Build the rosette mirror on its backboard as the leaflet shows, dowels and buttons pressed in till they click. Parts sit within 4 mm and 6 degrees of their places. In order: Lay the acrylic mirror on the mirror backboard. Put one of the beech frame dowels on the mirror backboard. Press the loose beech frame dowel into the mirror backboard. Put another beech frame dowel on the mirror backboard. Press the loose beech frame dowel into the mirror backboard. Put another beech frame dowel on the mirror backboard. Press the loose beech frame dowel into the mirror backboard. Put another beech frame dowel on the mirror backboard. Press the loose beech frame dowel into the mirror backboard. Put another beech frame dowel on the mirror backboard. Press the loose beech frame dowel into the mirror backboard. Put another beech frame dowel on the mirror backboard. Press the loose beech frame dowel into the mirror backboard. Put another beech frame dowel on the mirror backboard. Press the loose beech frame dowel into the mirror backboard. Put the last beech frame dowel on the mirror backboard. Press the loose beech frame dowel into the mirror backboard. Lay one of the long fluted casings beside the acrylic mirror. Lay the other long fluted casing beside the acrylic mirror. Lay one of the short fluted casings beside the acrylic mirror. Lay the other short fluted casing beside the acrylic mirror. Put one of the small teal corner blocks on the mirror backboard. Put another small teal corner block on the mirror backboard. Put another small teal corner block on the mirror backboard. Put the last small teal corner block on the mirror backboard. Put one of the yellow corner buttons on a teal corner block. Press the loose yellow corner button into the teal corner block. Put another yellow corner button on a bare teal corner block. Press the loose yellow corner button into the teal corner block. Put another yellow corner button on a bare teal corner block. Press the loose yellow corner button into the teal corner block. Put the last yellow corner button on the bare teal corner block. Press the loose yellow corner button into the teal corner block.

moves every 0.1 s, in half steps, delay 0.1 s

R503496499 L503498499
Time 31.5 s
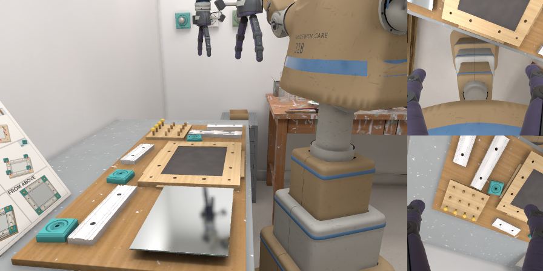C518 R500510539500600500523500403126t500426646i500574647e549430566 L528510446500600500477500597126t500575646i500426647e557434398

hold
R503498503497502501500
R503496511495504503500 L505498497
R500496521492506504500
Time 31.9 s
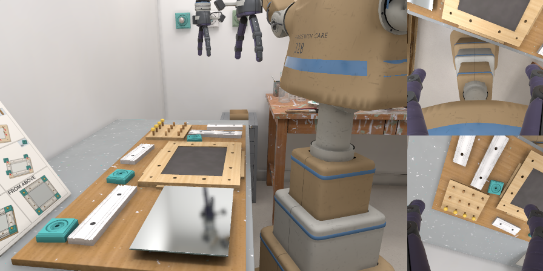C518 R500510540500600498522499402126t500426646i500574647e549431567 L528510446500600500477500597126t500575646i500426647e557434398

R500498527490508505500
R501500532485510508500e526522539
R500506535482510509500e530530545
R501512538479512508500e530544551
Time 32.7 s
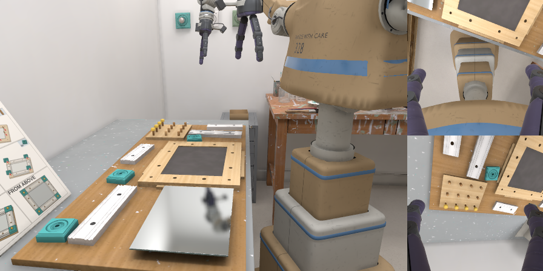C518 R499516553488595470510471405126t500426646i500574647e561447586 L528510446500600500477500597126t500575646i500426647e557434398

R494558479467496506500
R488562457465490504500e479606529
R482566430461484503500e459618517
R476570407460480500500e440616498
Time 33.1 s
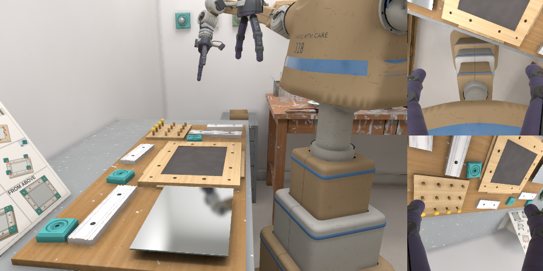C518 R496529546487583445516447417126t500426646i500574647e561468595 L528510446500600500477500597126t500575646i500426647e557434397

R476570388459476496500e424610481
R479566372462472495500e416600459
R481558358468468496500e403584441
R492556349475464499500e398568424
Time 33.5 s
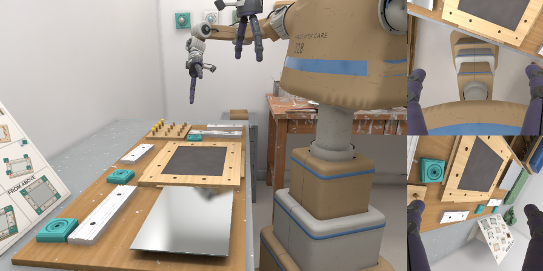C518 R490546516506560421530423444126t500426646i500574647e539497588 L528510446500600500477500597126t500575646i500426647e557434397

R500546349484460504500e400546411
R510540352491456508500e402522398
R515536362498454512500e407500388
R516532375505454516500e417486376
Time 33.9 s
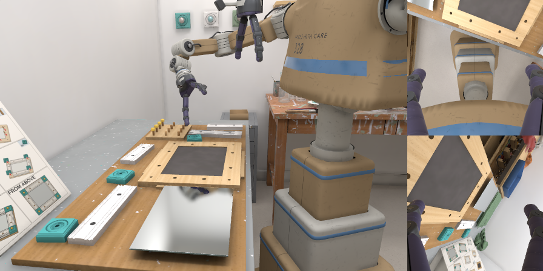C518 R491555487528554421547420462126t500426646i500574647e523503572 L528510446500600500477500597126t500575646i500426647e557434397

R513528395512456523500e431468378
R508524414518456529500e448454377
R497520434523456534500e457444374
R481518459526462537500e475442385
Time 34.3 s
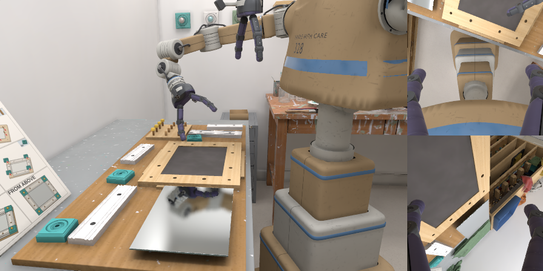C518 R493562466542567439571434475126t500426646i500574647e507497545 L528510446500600500477500597126t500575646i500426647e557434398

R465514483530466539500e487440391
R453508509532472537500e498444405
R442500526531478535500e503450421
R436488532531480535500
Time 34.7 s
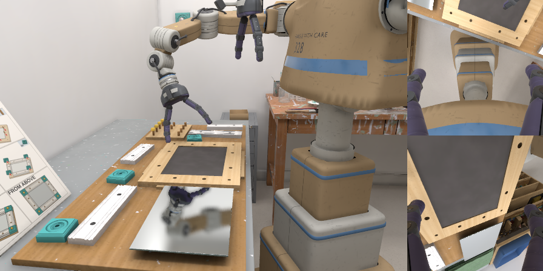C518 R483565466532588466591461484126t500426646i500574647e503484523 L528510446500600500477500597126t500575646i500426647e557434398

R436476532528484532500
R439464529527488529500
R443460528523490528500
R452460525520492525500
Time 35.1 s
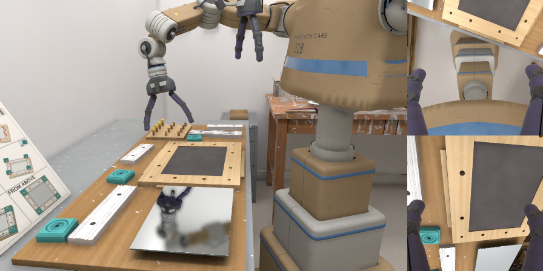C518 R468560473514598488598485490126t500426646i500574647e506475510 L528510446500600500477500597126t500575646i500426647e557434398

R464466520515496519500
R474472517512498514500
R484480512508498509500
R496488505
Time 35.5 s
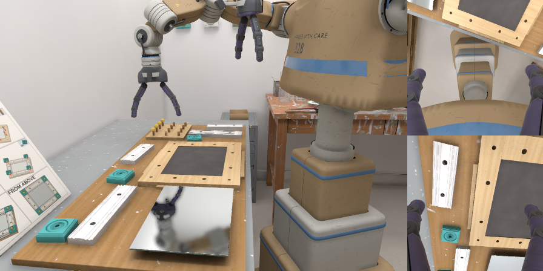C518 R459554478501600499600499493126t500426646i500574647e508470505 L528510446500600500477500597126t500575646i500426647e557434398

R502494501501500503500
hold
hold
hold
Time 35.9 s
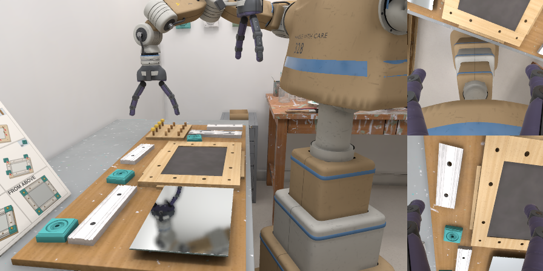C518 R458553478500600500600500493126t500426646i500574647e508470504 L528510446500600500477500597126t500575646i500426647e557434398

hold
hold
R508496502
R510494501
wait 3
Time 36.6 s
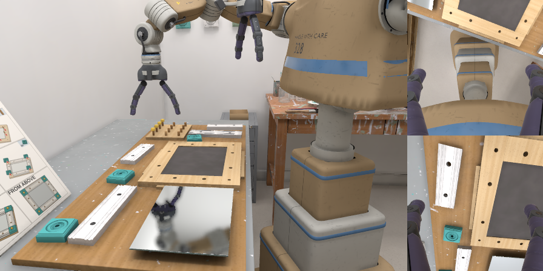C518 R459552478500600500600500493126t500426646i500574647e508469505 L528510446500600500477500597126t500575646i500426647e557434398

B503503498
B510513492
B519524485
B526531481
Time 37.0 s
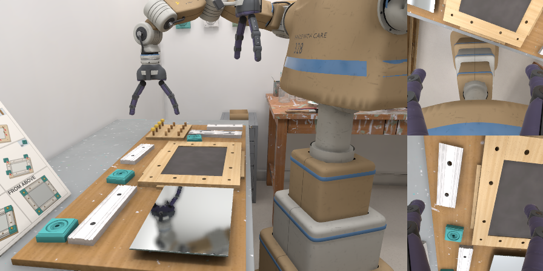C518 R457552477500600499600500491126t500426646i500574647e507469502 L526509443500600499479501598126t500575646i500426647e555434395

B529534479
B526531480
B518523486
hold
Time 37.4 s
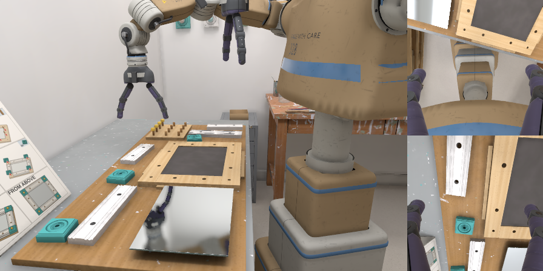C518 R449553467500600500599500485126t500426646i500574647e501469491 L516510429501600500485500599126t500575646i500426647e541434380

hold
hold
hold
hold
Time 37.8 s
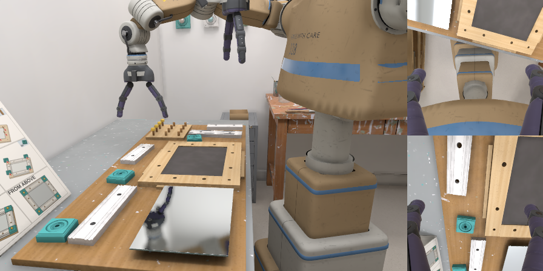C518 R450552468500600499599500485126t500426646i500574647e501469491 L517509430500600500485500599126t500575646i500426647e541434380

hold
hold
R508496502
hold
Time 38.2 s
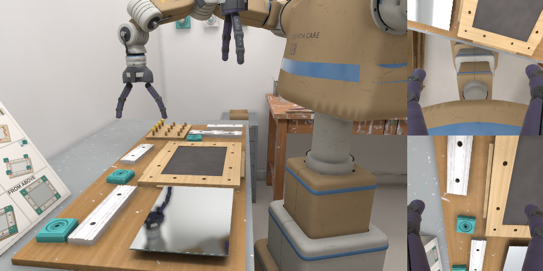C518 R450552468500600500599500485126t500426646i500574647e501469490 L516510430500600500485500599126t500575646i500426647e541434380

hold
R512500489t500505500i500494500 L496508484501494498500t500495500i500506500e495502488
R521504479497500501500t500512500i500488500e497510503 L491520468501488498500t500488500i500512500e491504474
R528506469496500501500t500512500i500489500 L484532449501478496500t500488500i500512500e478516456
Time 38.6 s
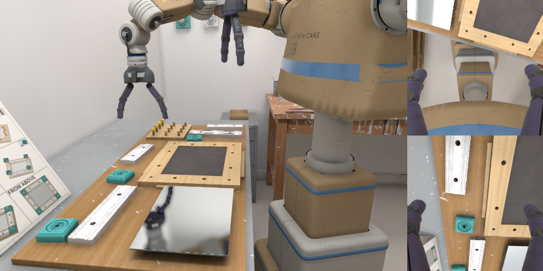C518 R451553466500600499599500485125t500428646i500570647e501469490 L515511428501600500482500598126t500572646i500430647e541434379

R535508463494500500500t500510500i500489500 L478544435502472494500t500490500i500511500e468528440
R541512454494500500500t500507500i500489500 L474552421502468492500t500493500i500511500
R545514449491500501500t500505500i500489500 L473554416504466493500t500495500i500511500
R551514444491500501500t500505500i500489500 L473556416504464493500t500495500i500511500
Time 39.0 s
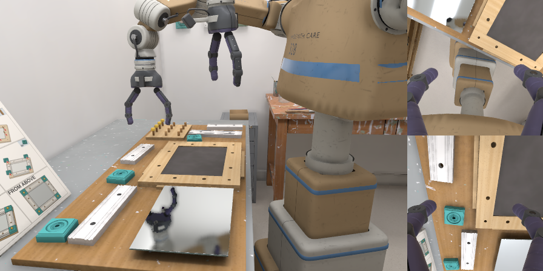C518 R458556457499600495599500485097t500442647i500556647e500469494 L510522413506600502461500592098t500558646i500444647e535439367

R551514444491500501500t500506500i500496500 L473558416504464493500t500494500i500504500
R552516441489500501500t500507500i500496500 L472558416504464493500t500493500i500504500
R549516442490500499500t500508500i500497500 L472556416504464495500t500492500i500503500
R549516444490498499500t500502500i500490499 L473556418504464495500t500498500i500511499
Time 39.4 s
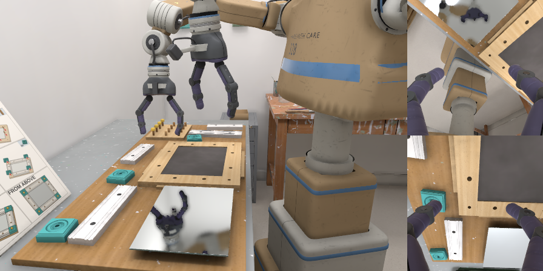C518 R468560444498599488599501485083t500449647i500549647e499472496 L503535395510599508437500578083t500551646i500452647e530449350

R551516443491498501500i500498500 L473556418506464495500i500502500
R551516443491500501500t500501500 L473556418506464495500t500499500
R551516443489500501500i500503500 L472556416505464497500t500497499
R549516444489500501500 L473556418505466497500
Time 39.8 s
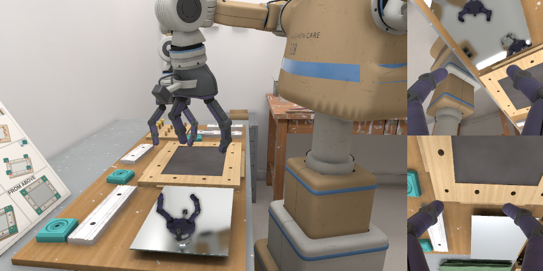C518 R480564429497598480599500485077t500452646i500545647e499477491 L495550374511598517416500555076t500548646i500455647e531462333

R548516446491500501500 L472556420507464498500t500499500
R546518447491500501500t500501500 L472556420507464498500
R544522451491500501500 L473558418507464498500
R538522459492500500500 L475558425506468500500
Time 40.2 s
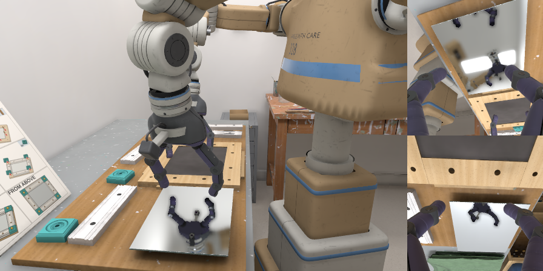C518 R489569417496597475599501485076t500453646i500546647e501482485 L488563356509596525405501530076t500547646i500455647e533473326

R533522466494500500500 L478558437504472501500
R524520478496500501500 L485546460502480501500
R514518490 L496532480502488501500
R508510496 L500516494
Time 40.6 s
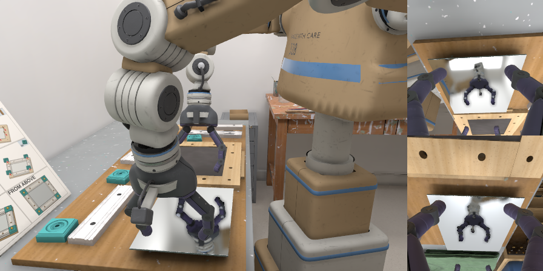C518 R494574411496596472599500485076t500453646i500546647e502486482 L485573346506595529401501516076t500547646i500454647e532480325

R504500501497500501500e501496498 L502504501
hold
hold
R501498503
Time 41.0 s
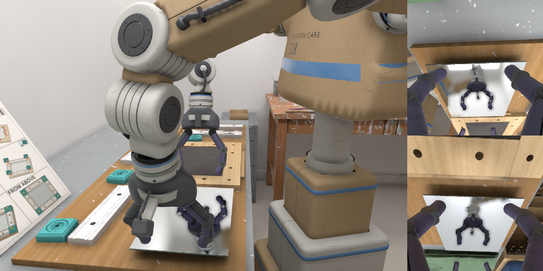C518 R494574411495595471599500485076t500453646i500546647e502486481 L484575346505595529401500515076t500547646i500454647e533482324

hold
L503494505
L505492506
hold
hold
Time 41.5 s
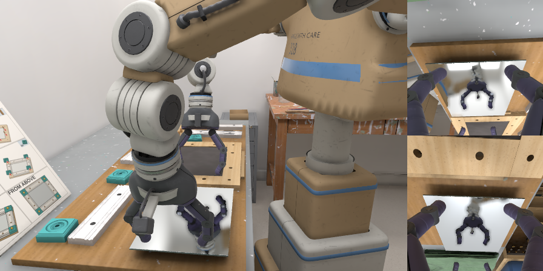C518 R494574411495595471599500485076t500453646i500546647e502486481 L485574346504596529401500515076t500547646i500454647e533482324

R501504503 L503502503
R501510503 L503508503
R501518504 L501518503
R501524504500500500500 L501524503
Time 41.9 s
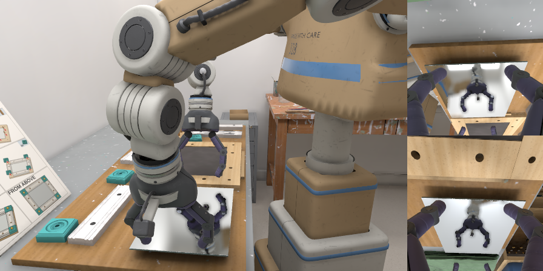C518 R494577411495596471599500485076t500453646i500546647e502488481 L484577346505595529401500515076t500547646i500454647e532484325

R501528503 L503526503
R502526501 L503526503499500502500
R503518499 L504518508
R503508497 L503506509
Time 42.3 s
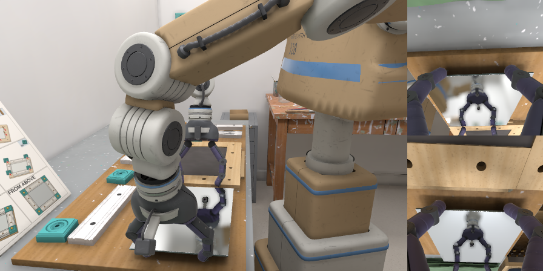C518 R494583410496596471599500485076t500453646i500546647e503492480 L484583346504595529401500515076t500547646i500454647e532487326

L504500508
R502498501
hold
hold
L503496503
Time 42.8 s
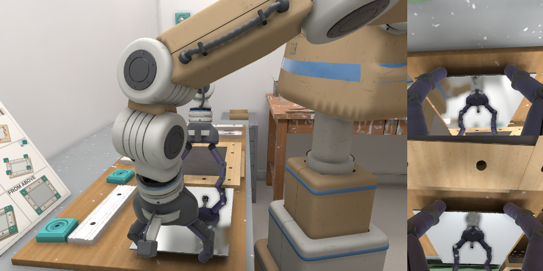C518 R494584410496596471599500485076t500453646i500546647e503492479 L485583347504596529401500515076t500547646i500454647e532488326

hold
R501496504
R499496504
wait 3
L503496505
R501496498 L504496508
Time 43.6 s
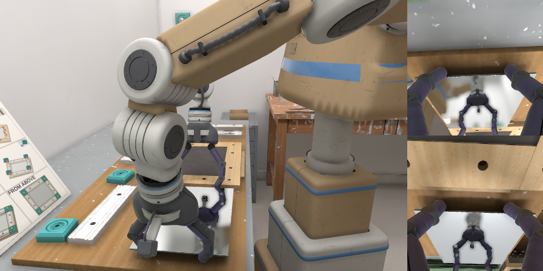C518 R494583410496596471599500485076t500453646i500546647e503492479 L485583347504596529401500515076t500547646i500454647e532488326

R502496494 L505496510
R500498494 L505496512
R500498492 L504498514
Rt500500499 Lt500499500
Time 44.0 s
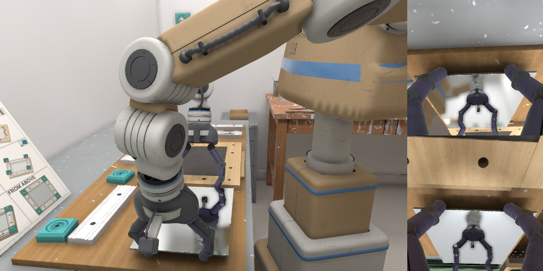C518 R493584409496596472599500485076t500454646i500546646e504492478 L485583348504596529401500514076t500547646i500454647e532488325

Li500499500
R502496494
hold
L505496512
hold
Rt500500501
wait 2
R502486494 L503488511
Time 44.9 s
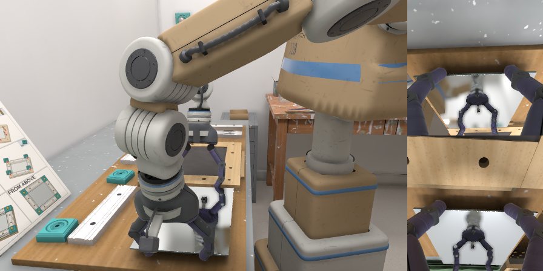C518 R493584409496596472599500485076t500454646i500546646e504492478 L485583348504596528401500514076t500547646i500454647e532487325

R502476494 L505478512
R502464501i500500501 L505464516
R503456509t500499500 L504458526
R503464532 L504466549
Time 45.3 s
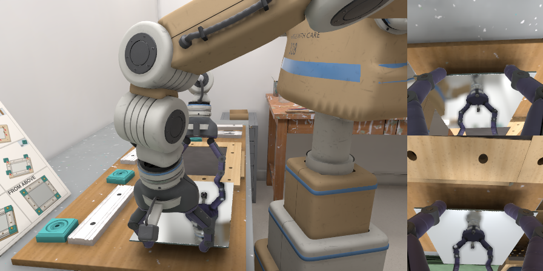C518 R493577411495596472599500485076t500454646i500546647e502488480 L485577349504596528401500514076t500546646i500454647e533484324

R502478555i500499500 L505478573
R502488568498500499500 L505488585
R503492570t500501500 L506494588
R504494568i500499500 L508496584
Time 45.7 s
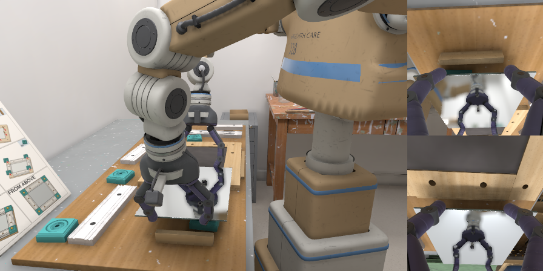C518 R494575423496596472599500485076t500453646i500546647e499486491 L485575362504596528401500514076t500546646i500454647e531483326

R504494568 L505496585
R503496570 L504496587t500500499i500500499
R503496572e500494567 L506496588
R503496570e503490564 L507496586
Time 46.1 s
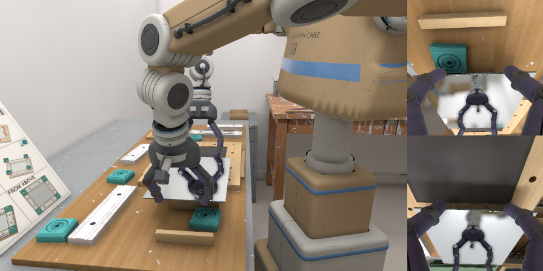C518 R495575439496596472599500485076t500454646i500546647e498486507 L486575378504596528401500514076t500546646i500454646e527484332

R502496568 L505496585
R502496568 L507496586t500500501i500500501
R502494570 L505496585
R502496568 L506496583
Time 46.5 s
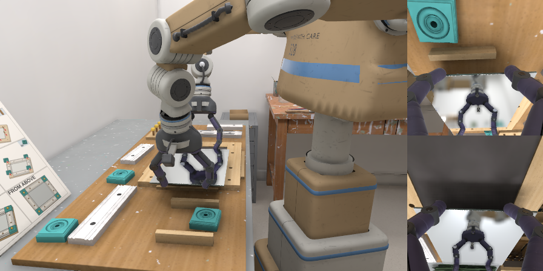C518 R495575456496596472599500485076t500454646i500546647e499484523 L486575395504596528401500514076t500547646i500454646e523485341

R503496570 L507496586
R504496568 L507496586
R503496566 L506498583
R501498563 L506500581
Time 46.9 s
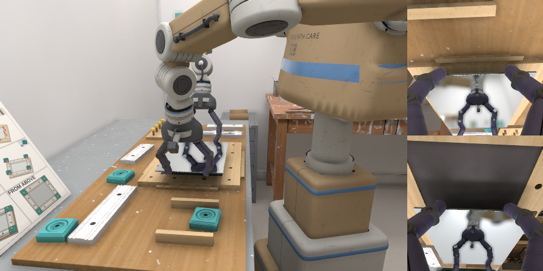C518 R496575472496596471599500485076t500454646i500546647e505484539 L487575411504596528401500514076t500546646i500454647e520487353

R501502563e532498552 L507504580i500501500
R502512553 L508512569
R502520534 L507520552
R501520517 L505520533
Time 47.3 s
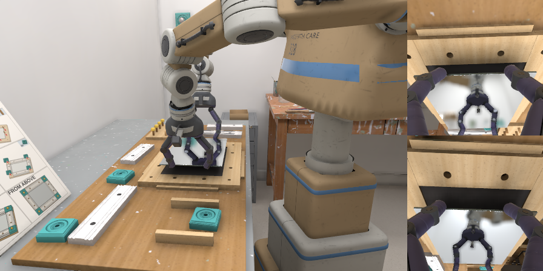C518 R496578486496596471599500485076t500454646i500546647e513484551 L487577425504596528401500514076t500547646i500454647e519489366

R501516503 L505516518
R502508494 L505508510
hold
hold
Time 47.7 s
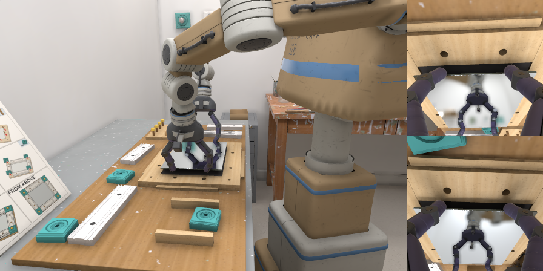C518 R496581489496596472599500485076t500454646i500546647e515487553 L487581427504596528401500514076t500547646i500454647e519492370

R500496492 L506498508
R500498492 L506500508
R501502490 L506504506
R501504490 L506504506
R499502489 L506502506
